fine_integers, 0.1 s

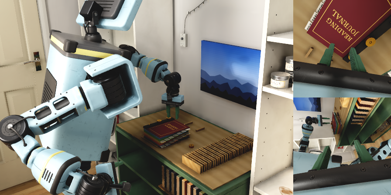R 25 -339 177, 69 65 -32, -3 -42 -91, 60. L 502 140 115, 0 0 -100, -60 80 0, 38. Base. Camera -281 -1275 817, 38 86 -34, 91 -42 -4
2481,-33878,17668,-18983,5170,-7452,5985,50161,14042,11475,-9869,29823,-9,3845,0,0,0

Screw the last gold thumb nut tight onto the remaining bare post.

2488,-33895,17675,-18982,5173,-7451,5985,50217,9139,11507,-15021,27634,-40,3845,-1,-9,-1
